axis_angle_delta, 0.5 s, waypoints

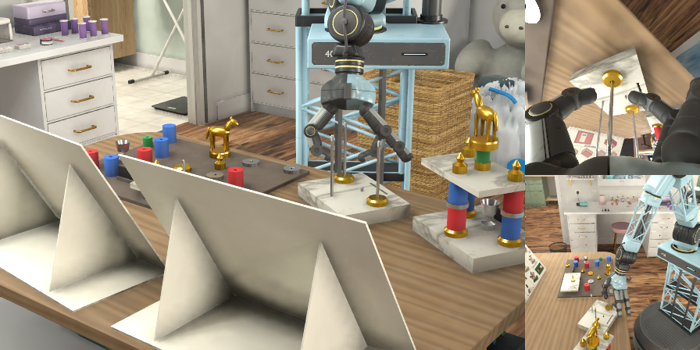R 626 -16 74, 35 -2 -94, 1 100 -2, 50, tips 0 -37 159, 30 125 157, 0 36 161, -30 125 157. Camera 2351 1 659, -94 -10 -34, -10 99 -2

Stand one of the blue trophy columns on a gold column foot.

position: 0.6 -0.5 0.4; rotation: -0.56 0.82 -0.12 2.0; thumb: 0.0 0.0 -0.1; index: 0.0 0.0 0.0; middle: 0.0 0.0 0.0; ring: 0.0 0.0 0.0
